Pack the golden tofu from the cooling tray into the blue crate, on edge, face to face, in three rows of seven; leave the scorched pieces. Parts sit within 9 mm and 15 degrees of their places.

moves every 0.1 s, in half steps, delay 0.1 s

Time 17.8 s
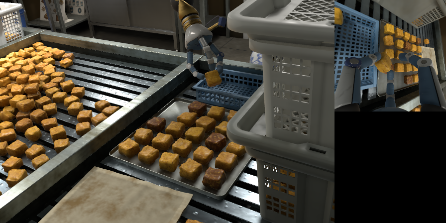C530 R528615504540561432424480438047t500468647i526515647m472517646e560524574

R582506528492446480500
R580506527494448480500
R573506524496452480500
R564506519497458483500
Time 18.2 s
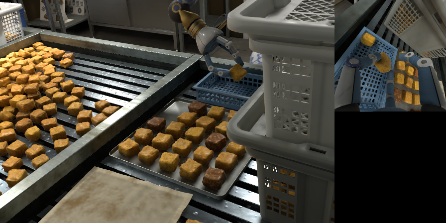C530 R546615511570550449450484415047t500468647i526515647m472517647e553528573

R549506514500468487500
R535504510501478489500
R519502507501488494500
R505500503
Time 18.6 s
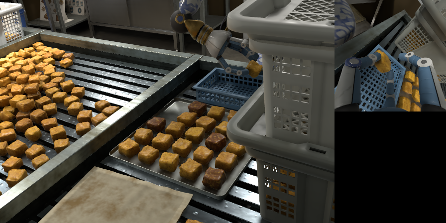C530 R554616513581544462464487408047t500468647i526515647m472517647e550530571

hold
hold
R503502495508494511500t500502499i499499499m502498499
R506502492516490523500t500503499i498498499m503498499
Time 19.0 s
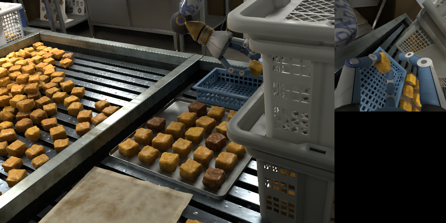C530 R554616514581545463465487407047t500468647i526515647m472517647e551529570

R509504491519488529500t500504499i497498499m504498499
R509506491521488530500
R510506489522488533500m503497499
R511506490522486533500
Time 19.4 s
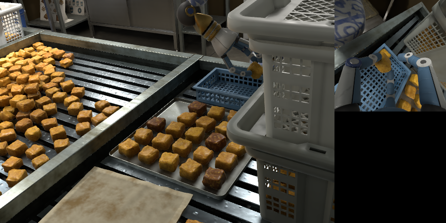C530 R556618512572567479476496403044t500470646i524514646m473517646e561524566

R511510492520486532500
R511514490520488532500
R513518491522488533500
R514524489521486530500
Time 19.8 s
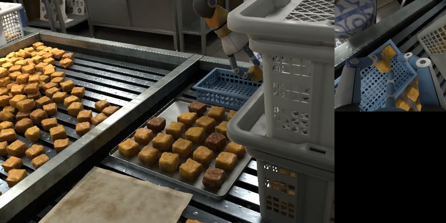C530 R558621511554584498486507401043t500470646i523513646m473517646e569522562

R514530489518488527500
R513534491516492523500
R512532494510494516500
R511526496505496509500
